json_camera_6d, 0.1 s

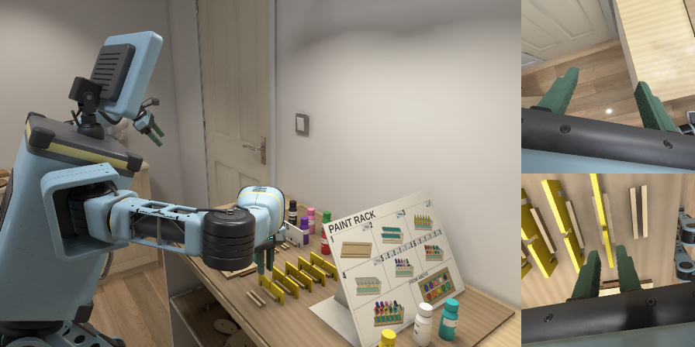R 13 269 1023, 0 95 31, -81 18 -56, 20. L -418 -145 1497, 49 68 55, 13 56 -82, 70. Base. Camera 651, -1 -95 -30
{"right": {"position": [0.013, 0.269, 1.023], "rotation": [0.589, 0.245, -0.770, -0.808, 0.182, -0.561], "gripper": 0.020}, "left": {"position": [-0.418, -0.145, 1.497], "rotation": [0.862, -0.471, -0.189, 0.130, 0.564, -0.815], "gripper": 0.070}, "base": [0.000, 0.000, 0.000]}

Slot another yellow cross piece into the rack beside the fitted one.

{"right": {"position": [0.025, 0.276, 1.006], "rotation": [0.556, 0.241, -0.795, -0.831, 0.171, -0.529], "gripper": 0.020}, "left": {"position": [-0.418, -0.145, 1.497], "rotation": [0.862, -0.471, -0.189, 0.130, 0.564, -0.815], "gripper": 0.070}, "base": [0.000, 0.000, 0.000]}
